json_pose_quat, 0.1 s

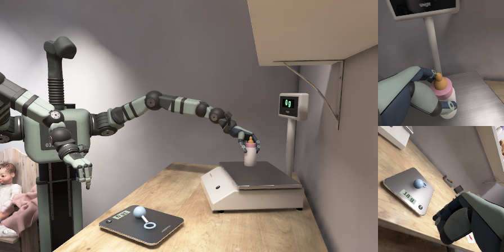R 526 59 114, 24 9 -97, 89 38 26, 0, tips 18 37 67, 14 40 105, 5 37 62, -9 34 56. L 625 662 195, 63 -13 -77, -18 -98 1, 38, tips 13 -13 105, 20 -63 105, 5 -65 105, -8 -36 47. Camera 1393 -48 415, -87 48 -12, 48 87 1
{"right": {"position": [0.526, 0.059, 0.114], "rotation": [0.076, 0.549, 0.826, 0.106], "gripper": 0.000, "thumb": [0.018, 0.037, 0.067], "index": [0.014, 0.040, 0.105], "middle": [0.005, 0.037, 0.062], "ring": [-0.009, 0.034, 0.056]}, "left": {"position": [0.625, 0.662, 0.195], "rotation": [0.038, 0.936, -0.083, 0.340], "gripper": 0.038, "thumb": [0.013, -0.013, 0.105], "index": [0.020, -0.063, 0.105], "middle": [0.005, -0.065, 0.105], "ring": [-0.008, -0.036, 0.047]}}

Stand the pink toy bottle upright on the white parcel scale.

{"right": {"position": [0.527, 0.059, 0.114], "middle": [0.005, 0.036, 0.062], "ring": [-0.009, 0.033, 0.056]}, "left": {"position": [0.630, 0.675, 0.182], "rotation": [0.026, 0.937, -0.059, 0.343], "gripper": 0.023, "thumb": [0.014, -0.037, 0.099], "index": [0.019, -0.054, 0.103], "middle": [0.004, -0.052, 0.102], "ring": [-0.008, -0.035, 0.048]}}
